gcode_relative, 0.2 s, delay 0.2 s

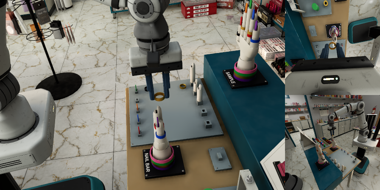R 529 -267 254, 1 0 -100, -99 14 -1, 24. Camera 430 -781 649, 9 79 -60, 97 -20 -12

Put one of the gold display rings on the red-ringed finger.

G91 G1 X-1.5 Y-0.8 Z-6.0 A0.0 B0.0 C0.0 S20.7
